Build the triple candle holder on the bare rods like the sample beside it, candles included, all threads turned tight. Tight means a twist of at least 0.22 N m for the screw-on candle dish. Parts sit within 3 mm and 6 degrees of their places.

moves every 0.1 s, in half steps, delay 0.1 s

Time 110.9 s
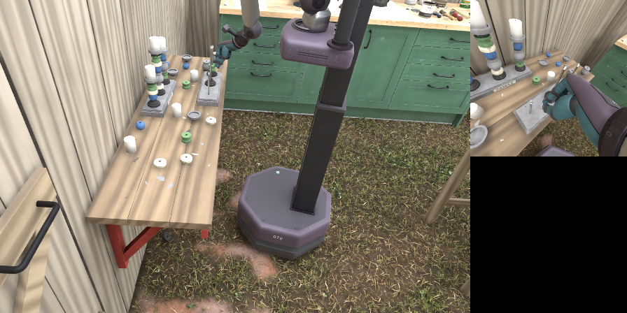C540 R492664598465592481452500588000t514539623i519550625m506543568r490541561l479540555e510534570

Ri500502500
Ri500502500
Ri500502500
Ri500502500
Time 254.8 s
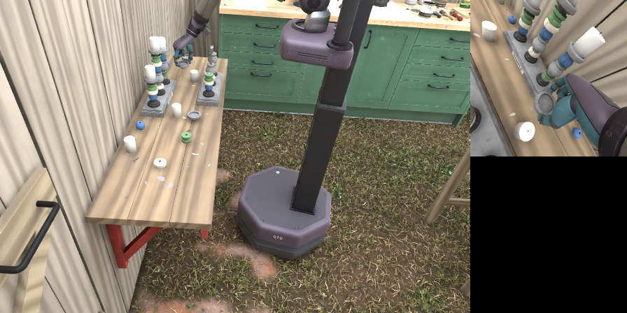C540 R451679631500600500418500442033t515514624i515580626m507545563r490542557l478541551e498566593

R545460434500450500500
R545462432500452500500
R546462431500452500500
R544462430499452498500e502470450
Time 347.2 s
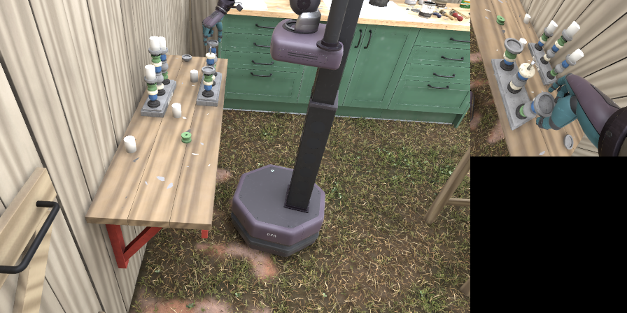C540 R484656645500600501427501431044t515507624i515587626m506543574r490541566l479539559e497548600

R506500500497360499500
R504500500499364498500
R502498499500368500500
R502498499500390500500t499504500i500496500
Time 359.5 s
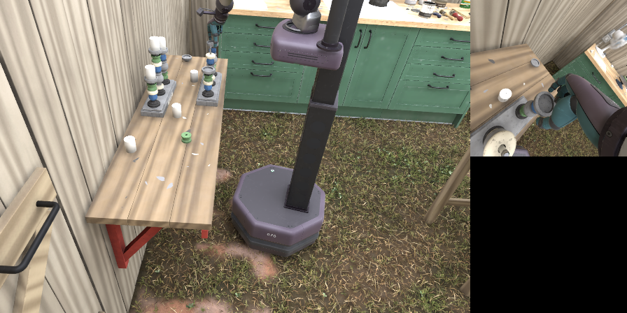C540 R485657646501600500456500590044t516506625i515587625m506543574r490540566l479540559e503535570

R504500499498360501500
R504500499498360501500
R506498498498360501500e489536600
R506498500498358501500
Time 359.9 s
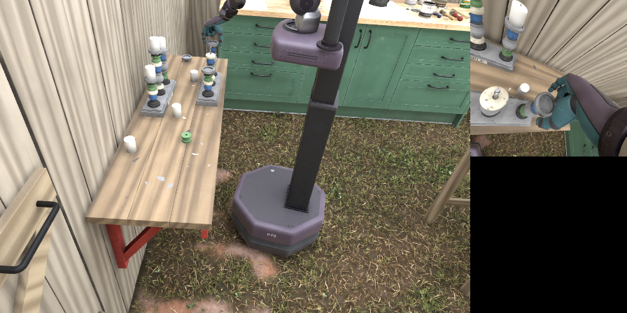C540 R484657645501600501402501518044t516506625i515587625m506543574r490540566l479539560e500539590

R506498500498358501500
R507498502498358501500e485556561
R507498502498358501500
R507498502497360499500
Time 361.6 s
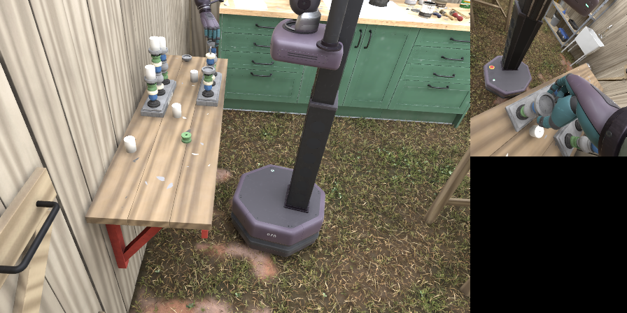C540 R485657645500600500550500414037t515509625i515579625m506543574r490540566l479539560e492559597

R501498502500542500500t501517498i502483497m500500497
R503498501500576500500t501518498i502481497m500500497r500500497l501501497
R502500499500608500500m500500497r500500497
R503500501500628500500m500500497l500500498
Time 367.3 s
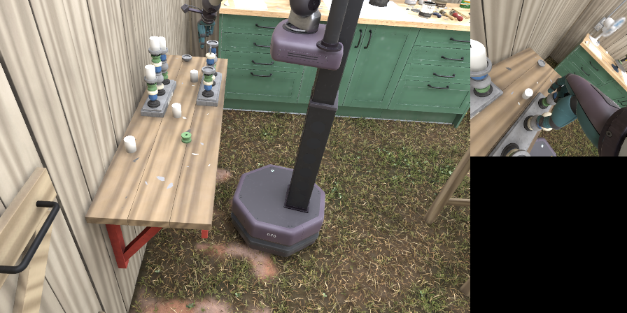C540 R471651617491600498478500597039t515510624i515585626m506543574r490540566l479539560e514532544

R496540373496470512500t501505500i500495500
R499544374496468512500t500499500i499500500r500500501l500500501
R500548376496468512500
R498548377494468511500e541556412
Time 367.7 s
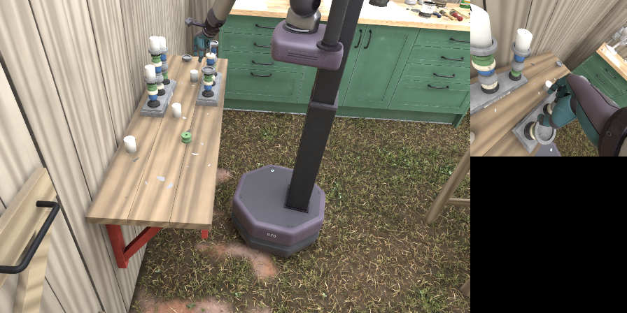C540 R470659595485599494460499592036t515512624i515582626m506543574r490540566l479539560e521539527

R499550379493468509500
R498552377493468509500
R498554377493468509500
R497556379493468509500
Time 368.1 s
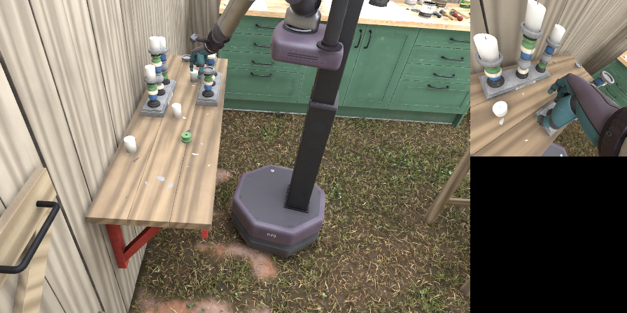C540 R469668573481597487443500582037t515511624i515582626m506543574r490540567l479539560e529550513

R497556381491468510500
R497558381491468510500
R499558380491470510500e557574446
R497558381491470510500e560574449
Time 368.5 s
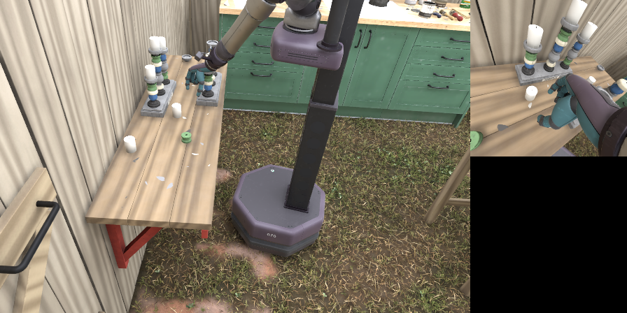C540 R468678552479596479429500570037t515511624i515582626m506543574r490540567l479539560e537562503

R499558380490470508500e553574460
R499556380490468508500e548568469
R497550381490468506500e544560475
R498546387491470505500
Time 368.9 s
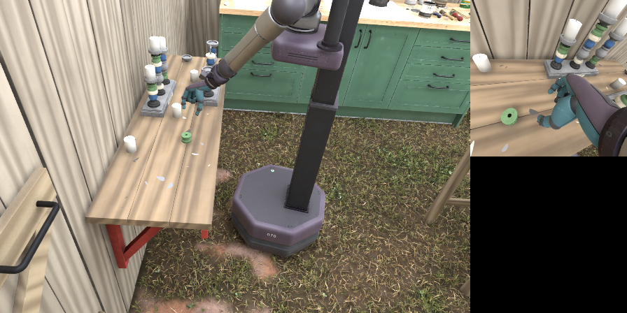C540 R468688530480593470417500556037t515511624i515582626m506543574r490540567l479539560e546574497

R499540406491476505500
R499538436494484502500
R499530464496490501500
hold
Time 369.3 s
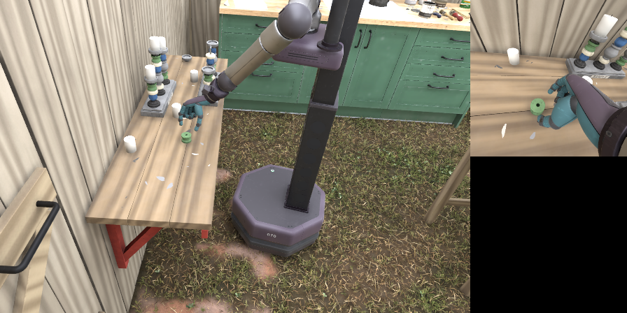C540 R467694517482592464411500546037t515511624i515582626m506543574r490540567l479539560e550581495

hold
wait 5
R501498504
hold
hold
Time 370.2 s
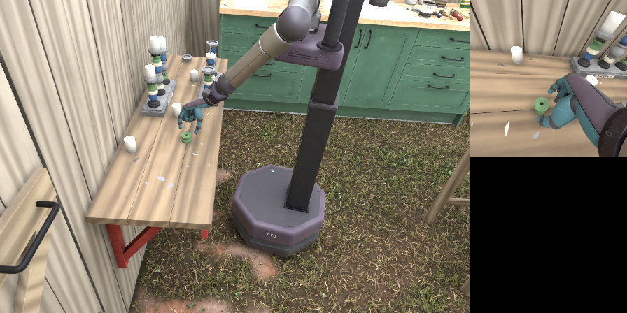C540 R467695516482591464411500545037t515511624i515582626m506543574r490540567l479539560e550582495

hold
R498508501
R497518499
R494532496
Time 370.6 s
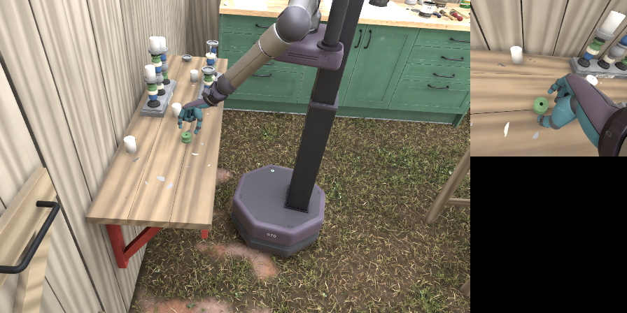C540 R467696516482591464411500545037t515511624i515582626m506543574r490540567l479539560e550582495

R495538493t500505500i500496500
R496538495
R499528496i500495500
R500516500t500504500i500494500
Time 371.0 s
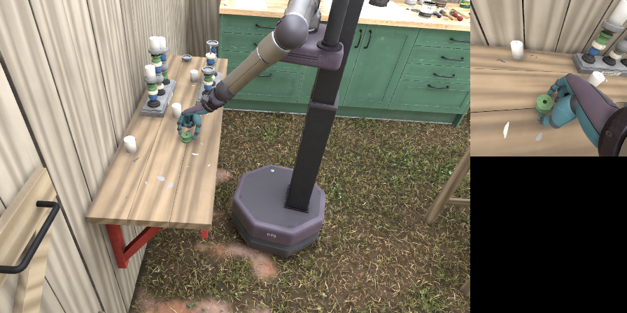C540 R466702515482592464411500545031t515515624i515579626m506543574r490540567l479539560e549588495

R500506500t500504500i500494500
Ri500493500
Rt500504500i500493500
Rt500504500i500493500
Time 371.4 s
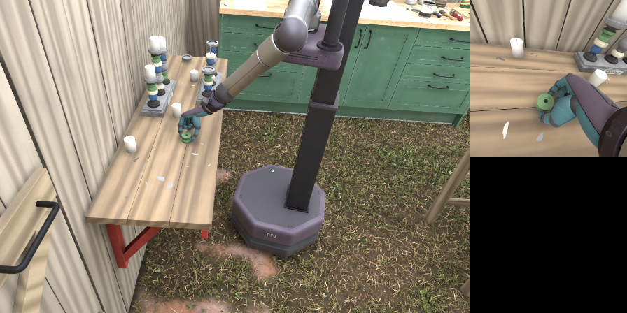C540 R466704515482591464411500545024t515519624i515571626m506543574r490540567l479539560e549590495

R501496502t500502500i501496499r500500499l500500499
R503484507t500507499i501492498m500500499r500500498l500500498
R505468519t501512498i502488497m500500497r500500497l501500497
R510450548t501514497i502487497r500500497
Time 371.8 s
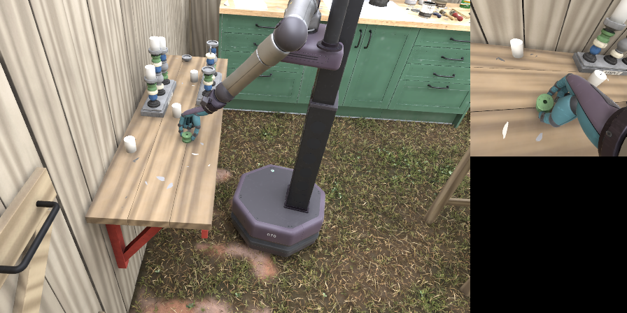C540 R466703515482592464411500545022t515519625i515569626m507543573r490540565l479539559e549589495

R516440575t501515497i502486497m500500497r500500497l501501497
R520434602500502500500i501485496m500500497r500500497e474454510
R524430613m500500497r500500497l500500498e469458514
R525426617500502500500t501515497i502484496m500500497r500500497l500500498e462456519
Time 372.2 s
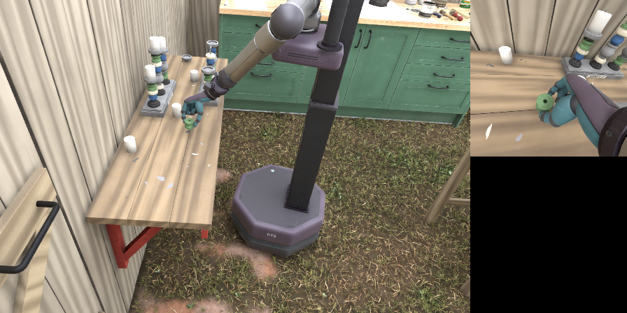C540 R469691531482592464411500546021t515520624i514569625m507544569r490540561l479540555e544580497

R525420615m500500497l500500498e454450524
R524420613500502500500m500500497r500501497l500501498e449450530
R522418614500504500500m500500497l500501498e448452533
R522420614e442456539
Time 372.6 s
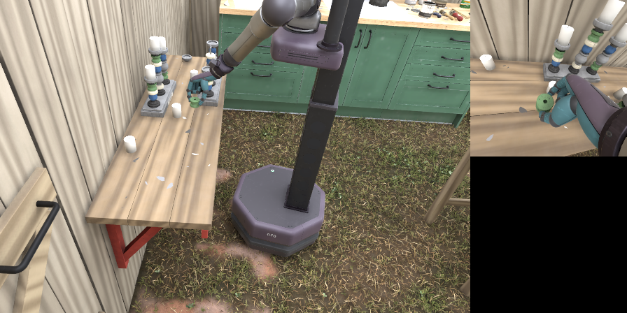C540 R472677550481592465412500547021t515520624i515569626m507544565r490540558l479541553e536571501

R523420616m500501498r499501499l500501498e436462546
R525424617e430466552
R526426619e425470561
R526428619498502501500m500501499r500501499e421472567
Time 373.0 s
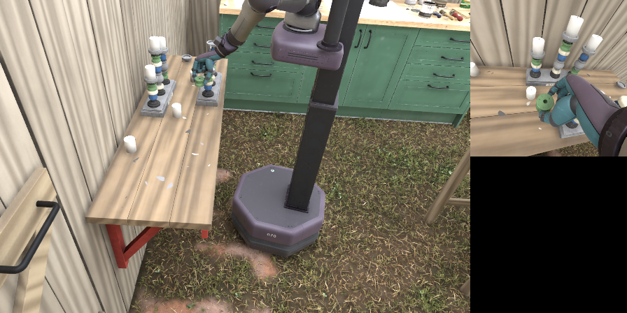C540 R476664570481592465412500548021t515520624i515569626m507545563r490541557l478542551e524565510

R526428619e421474573
R526426619e423476579
R528428618500502500500e428476587
R530430619500504500500e431476595
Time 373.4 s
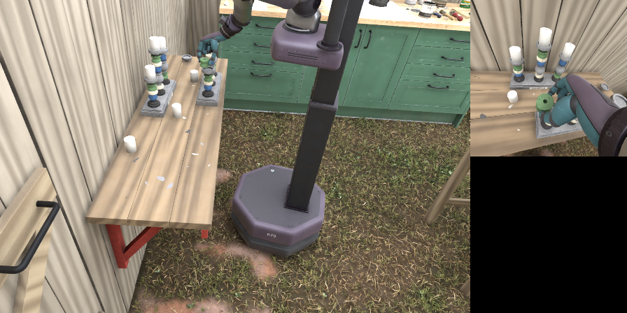C540 R480652591480591465413500549022t515520624i515569626m507545562r490542556l478542551e510561524

R531432621500504500500e433480605
R532442623500504500500e434490613
R530454623500504500500e437498620
R528476613500504500500e444508618
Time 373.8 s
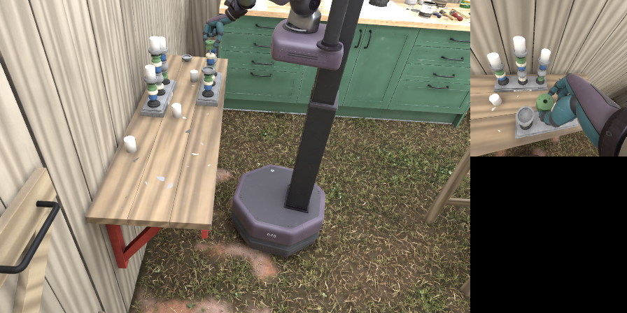C540 R485641611479591465414500551022t515520624i515569626m507545562r490542556l478542551e499558543

R524494598e453516608
R517508568500502500500e468520579
R509512541500502500500
R505510518
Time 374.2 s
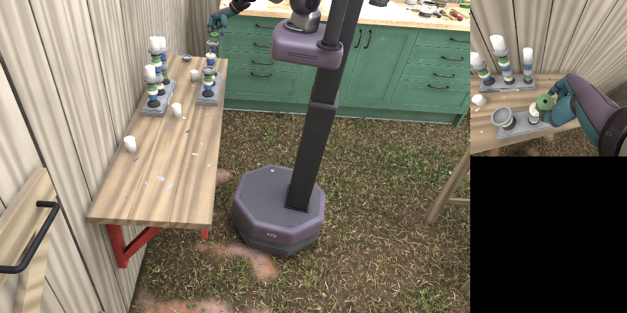C540 R488641624479591465415500552022t515520624i515569626m507545562r490542556l478542551e493560556

hold
hold
hold
hold
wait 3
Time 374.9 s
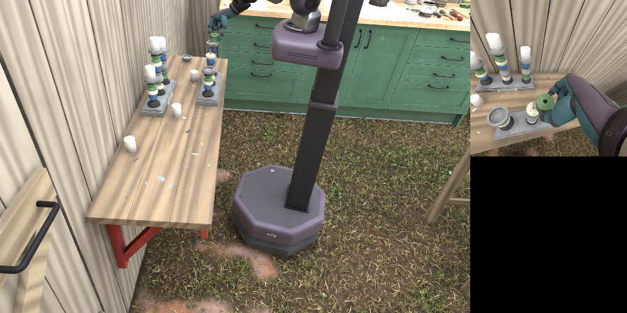C540 R488642626479592466415500553022t515520624i515569626m507545562r490542556l478542551e492561559

hold
R495500491
R487502482
R482504475t502516497r500501499
R483506477
R487510483
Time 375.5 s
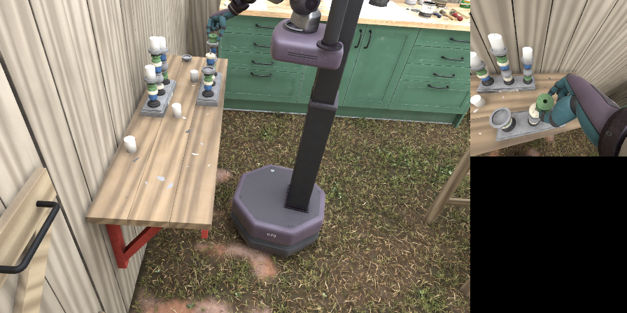C540 R485643623479592466415500552022t515520624i515569626m507545562r490542556l478542551e493560554

R495512491
R499512498
R503508501e497512499
R503510501e496514501
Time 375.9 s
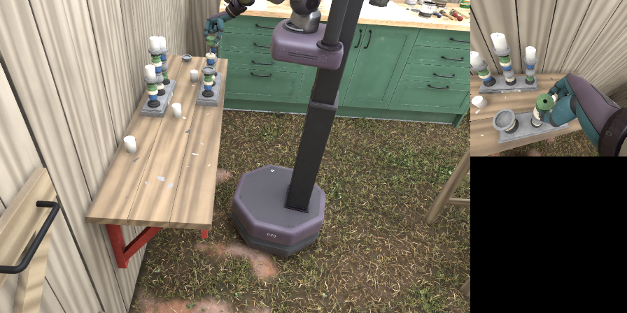C540 R484645621479592466415500552022t515520624i515569626m507545562r490543556l478542551e494561553

R503516501e494516502
R503524501e493518505
R503530501e492522507
R503536501e490526508
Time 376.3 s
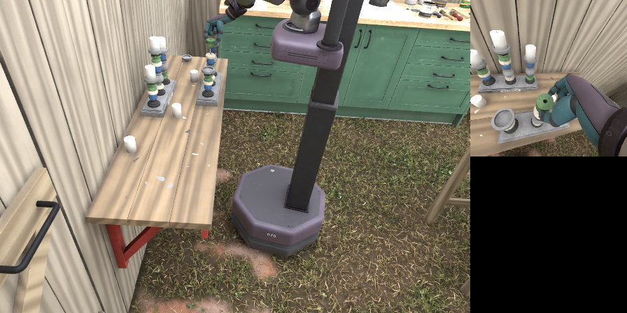C540 R484647621479592466415500552022t516520624i515569626m507545562r490543556l478542551e493564553

R502538499e491526510
R503534501e492526507
R503526501t501512498i502488498
R503516501t500504499i500496499
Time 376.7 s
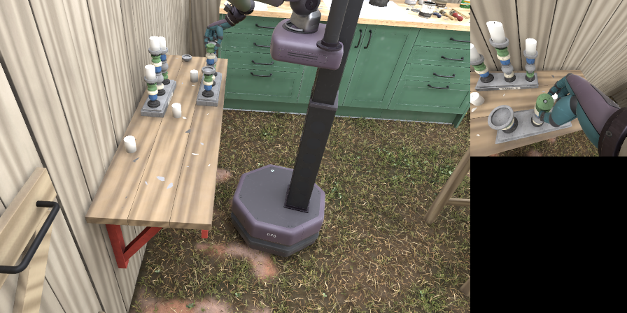C540 R484654621479592466415500552022t516520624i515569626m507545562r490543556l478542551e491569555

Rt500499500i500501500
R503502501t500497500i500503500
Rt500495500i500505500
Rt500489500i500513500m500499505r500499504l500499504
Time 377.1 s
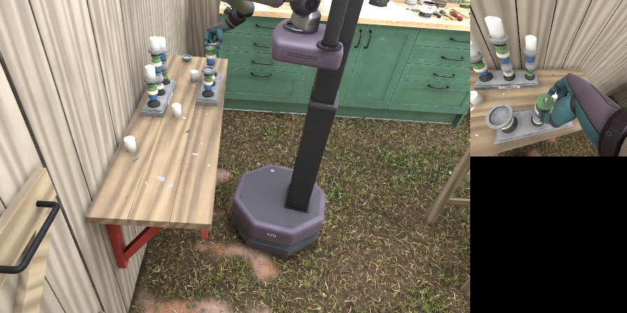C540 R484656621479592466415500553026t515518624i515572626m507545562r490543556l478542551e491570555

Rt500494500i500510500m500498507r500499503l500499503
Ri501506500m500499508r500498507l501498506
R503498503t500501500m500500506r500499504l500500503
R509488514500504500500m500500505l500500503
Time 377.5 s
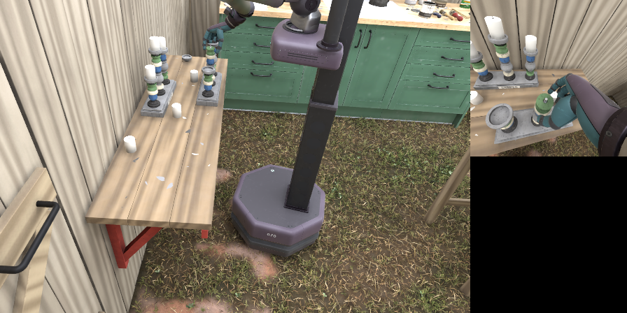C540 R484656621479592466415500553037t515511624i515582626m507544570r490541561l479540555e491570555

R515476528500508500500t500494500i500506500r500500502l500500502
R518466542502520499500t500490500i500510500r500500502
R516466552504530499500r500500502e504478505
R507470553505540496500r500500502l500500501e510478481
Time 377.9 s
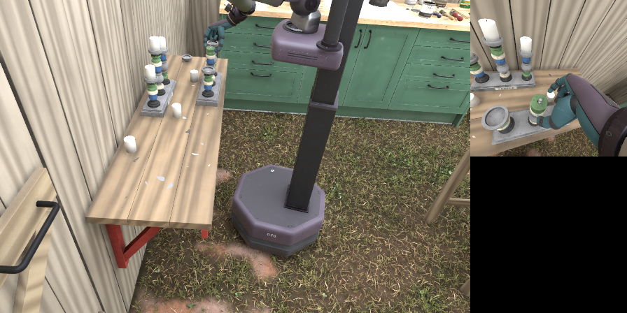C540 R486652626477592468419500558047t515505625i515589626m507544574r490541564l478540558e491566557

R495478549505544496500e514480469
R484484542504546494500e518478459
R476490537504548494500e522478451
R470494533504548494500l501499501
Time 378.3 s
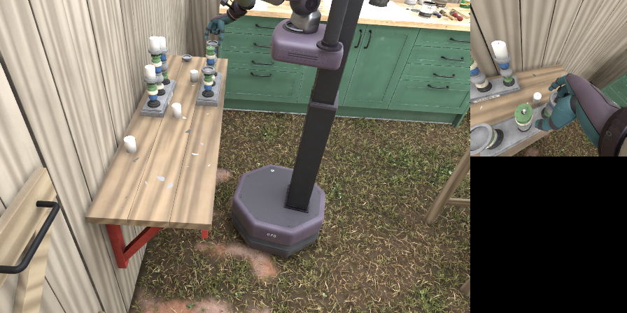C540 R484648634472593477436501577051t515501624i515592626m507544574r490541565l478540559e494562552

R468498529505548496500
R465500526505548496500
R464502524504548494500e523468472
R464506522502548493500e521460488
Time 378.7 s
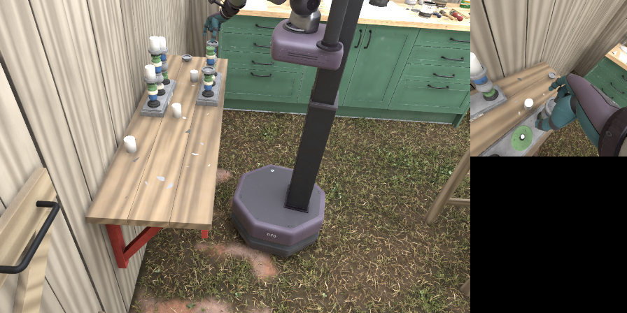C540 R479648639470594486458500591051t515501624i515592626m507544574r490541566l479539560e497559547

R466508524502548493500e518444514
R466512524502548495500e521410556
R468512527502548495500e528378612
R466512530502548495500e533372659
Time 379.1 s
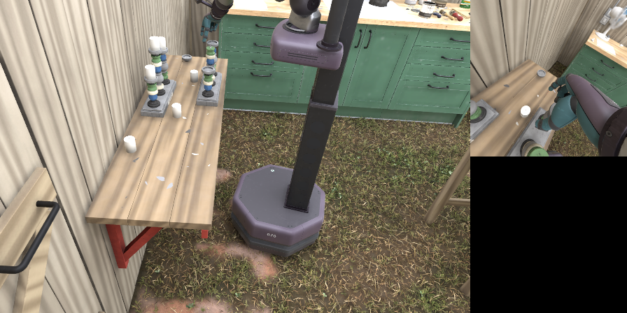C540 R472650643471596496489501599051t515501624i515592626m507544574r490541566l479539560e501544553

R465510532502548495500e531400670
R464512535502548495500e518444654
R469518537500548494500e502488623
R473528542497548493500
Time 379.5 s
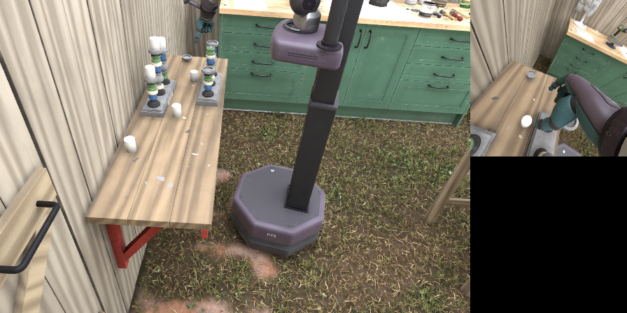C540 R466653649473596504514500599051t515501624i515592626m507544574r490541566l479539560e505532574

R476536550496546491500
R478546560496542489500
R478556572494534489500
R480568587494518489500
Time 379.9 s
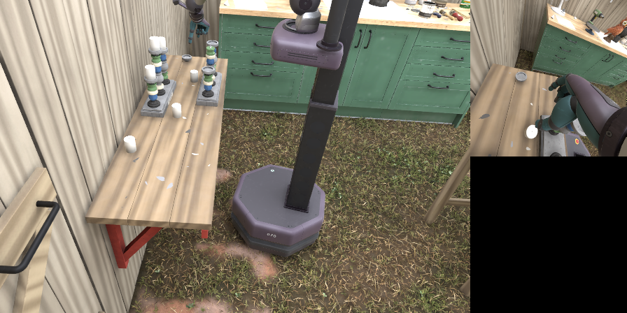C540 R461659659481598509543499590051t515501624i515592626m507544574r490541566l479539560e500541594

R479576598494498489500
R481576597496478489500
R480570589496464489500
R481562580496456491500
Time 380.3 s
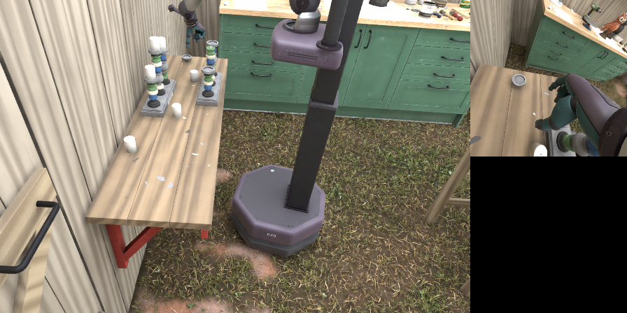C540 R457672675488599506542500591051t515501624i515592626m507544574r490541566l479539560e497556608

R479558574496452491500
R477558575499452492500
R475560580498456490500
R473562587500466489500e528596579
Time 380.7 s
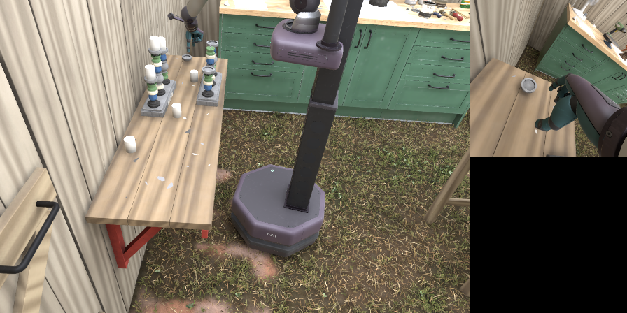C540 R454682686493600501519500598051t515501624i515592626m507544574r490541566l479539560e498564617

R476560588500476489500
R484554570
R490546547500496496500
R495528521
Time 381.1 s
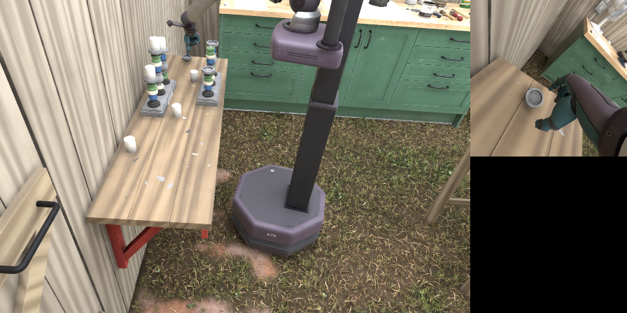C540 R450692701500600500503500600051t515501624i515592626m507544574r490541566l479539560e503581630

hold
hold
hold
hold
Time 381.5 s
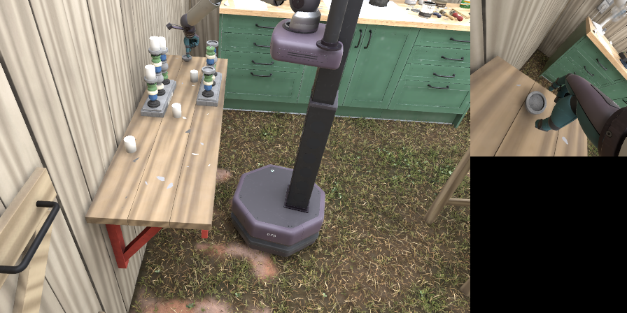C540 R449696704500600500503500600051t515501624i515592626m507544574r490541566l479539560e504588632

R501498497
hold
R500498496
hold
hold
R501498497
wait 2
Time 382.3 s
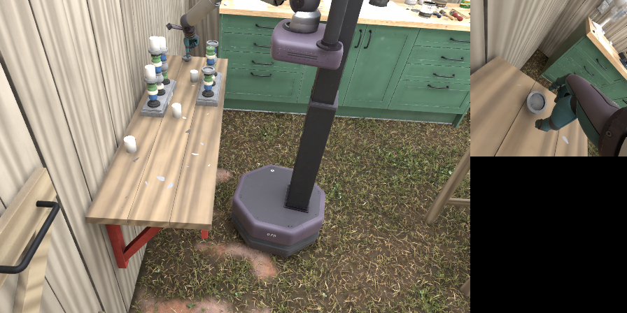C540 R449696703500600500503500600051t515501624i515592626m507544574r490541566l479539560e503588631

R496510500
R489524500t500505500i500497500
R485534499
R485534499
R489522500t500504500i500497500
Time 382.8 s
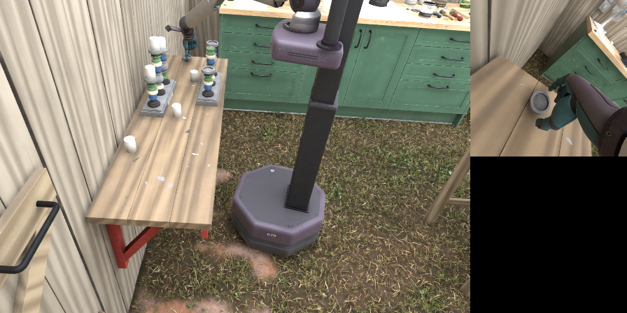C540 R447700703501600500503500600047t515505624i516590626m507544574r490541566l479539560e504594631

Rt500504500
Rt500504500
Rt500504500i500497500
Rt500504500
